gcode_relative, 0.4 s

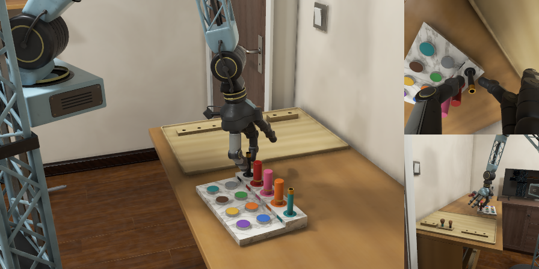R 457 -356 82, 14 -11 -98, 92 38 9, 29, tips 0 -28 176, 30 114 166, 0 25 178, -30 115 165. Camera -374 -1220 690, 56 72 -41, 78 -63 -4

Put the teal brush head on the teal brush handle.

G91 G1 X0.2 Y-0.2 Z15.0 A0.0 B0.0 C0.0 S31.1
M100 (index) 0.0 4.6 -4.2
M100 (ring) 0.0 4.6 -4.3
